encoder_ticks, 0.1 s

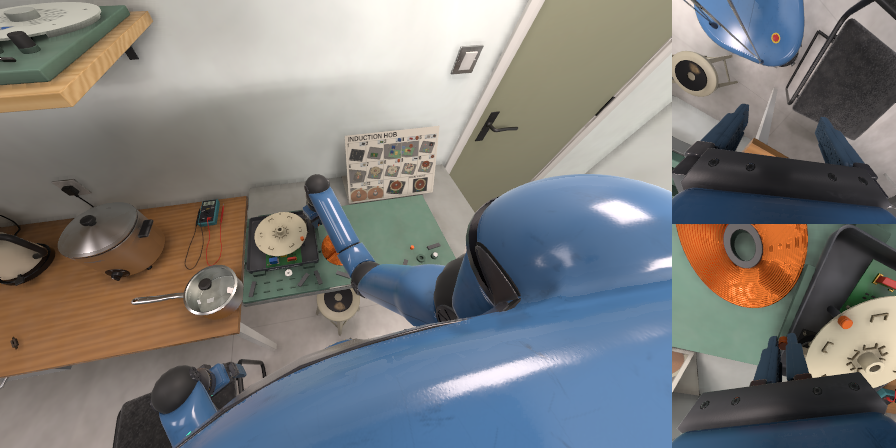R joints -2 22 88 1 -103 -11, 585 -197 894, 11 3 -99, -23 97 0, 13. L joints 13 -34 137 0 -103 -2, 221 248 861, 0 0 -100, -20 98 0, 94. Torso joints 705. Base. Camera 95 -33 1620, 51 -26 -82, -45 -89 0
2030,2295,3044,2063,876,1918,13,2197,1659,3610,2049,873,2029,94,705,0,0,2048

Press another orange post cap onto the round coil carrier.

1987,2377,2932,2059,912,1959,0,2198,1660,3610,2049,873,2028,94,705,0,0,2048
